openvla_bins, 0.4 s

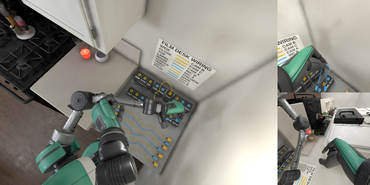R -72 42 456, 33 -34 88, -85 -52 11, 10, tips 15 29 125, 15 65 125, 6 44 74, -10 40 66, -21 39 60. L 221 134 734, 41 59 69, -86 50 8, 0, tips 9 -42 125, 18 -46 124, 6 -45 63, -10 -43 56, -22 -42 51. Base. Camera 1028, 8 -35 -93

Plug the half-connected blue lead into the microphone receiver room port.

128 128 128 128 128 128 26 128 128 128 128 128 128 128 128 128 128 128 128 128 128 128 131 157 144 117 125 144 0 128 128 128 128 128 128 128 128 128 128 128 128 128 128 128 128 128 128
